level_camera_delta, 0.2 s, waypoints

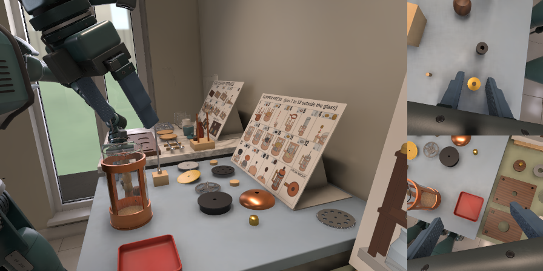R -118 56 376, 30 90 31, 73 -1 -68, 107. L -308 346 857, 14 86 -50, -96 -1 -29, 35. Base. Camera 367, -1 24 97, 100 6 0

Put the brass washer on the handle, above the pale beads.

R500500500 L500499500500500500480 B500500500
